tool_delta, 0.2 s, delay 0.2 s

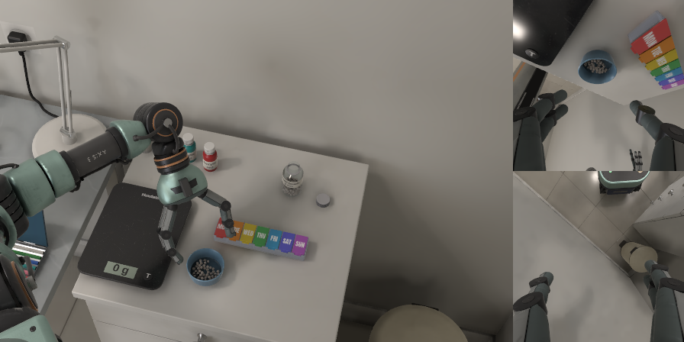R 462 967 223, 0 100 0, -51 0 86, 126, tips 0 -75 146, 12 74 147, -12 74 147. L -73 1077 656, 33 76 -56, 88 -4 46, 90, tips 0 54 146, 12 -53 147, -12 -53 147. Camera 1175, 2 80 61, 100 -2 0

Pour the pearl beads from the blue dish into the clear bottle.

R500500500500500500500 L502500507499497492501t500500500i500500500m500500500
